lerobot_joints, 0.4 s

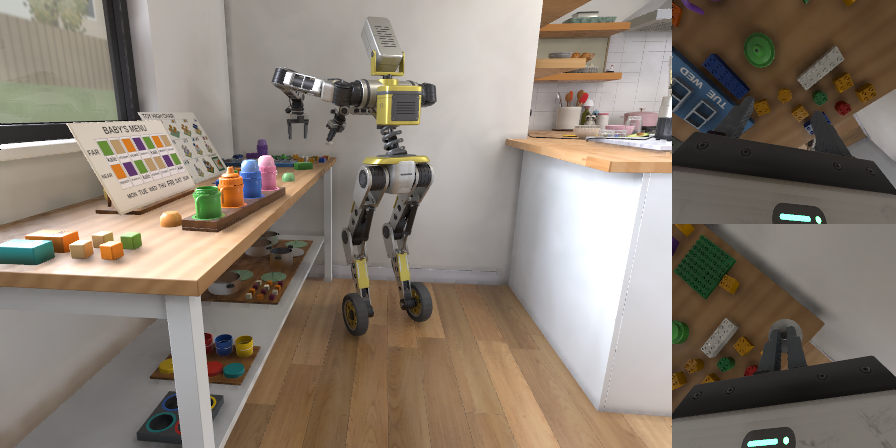R joints 78 7 -83 70 54 -64 45, 601 58 915, 53 23 -82, 40 -92 0, 10. L joints 112 47 -122 89 103 -72 44, 505 283 938, 7 0 -100, 14 -99 1, 80. Torso joints 391. Base. Camera -1692 979 1061, 89 -37 -26, -39 -92 0
{"right_j1.pos": 78.3, "right_j2.pos": 6.6, "right_j3.pos": -83.4, "right_j4.pos": 70.1, "right_j5.pos": 53.6, "right_j6.pos": -64.2, "right_j7.pos": 44.5, "right_grip.pos": 9, "left_j1.pos": 112.2, "left_j2.pos": 47.4, "left_j3.pos": -122.4, "left_j4.pos": 89.2, "left_j5.pos": 103.2, "left_j6.pos": -71.8, "left_j7.pos": 44.4, "left_grip.pos": 73, "t1.pos": 390.5, "forward.pos": 0.0, "left.pos": 0.0, "turn_left.pos": 0.0}

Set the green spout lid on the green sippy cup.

{"right_j1.pos": 78.5, "right_j2.pos": 6.8, "right_j3.pos": -83.2, "right_j4.pos": 70.6, "right_j5.pos": 53.7, "right_j6.pos": -64.7, "right_j7.pos": 44.7, "right_grip.pos": 0, "left_j1.pos": 101.6, "left_j2.pos": 42.4, "left_j3.pos": -120.9, "left_j4.pos": 66.2, "left_j5.pos": 107.5, "left_j6.pos": -71.9, "left_j7.pos": 37.0, "left_grip.pos": 73, "t1.pos": 390.5, "forward.pos": 0.0, "left.pos": 0.0, "turn_left.pos": 0.0}
